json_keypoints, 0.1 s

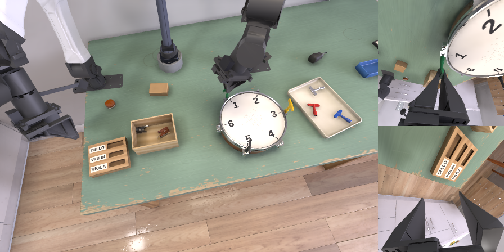R 329 -302 119, 48 2 -87, 57 75 34, 75. L 238 184 107, 16 -45 -88, 95 32 0, 6. Camera 596 39 612, -44 1 -90, 11 99 -4
{"right": {"points": [271.2, -304.8, 224.1, 302.0, -337.4, 103.1, 356.5, -266.5, 135.2]}, "left": {"points": [219.1, 237.7, 213.1, 250.4, 188.4, 107.4, 225.6, 179.9, 107.3]}}

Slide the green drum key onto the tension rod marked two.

{"left": {"points": [220.4, 236.3, 226.3, 250.4, 185.5, 121.3, 231.5, 179.0, 121.0]}}
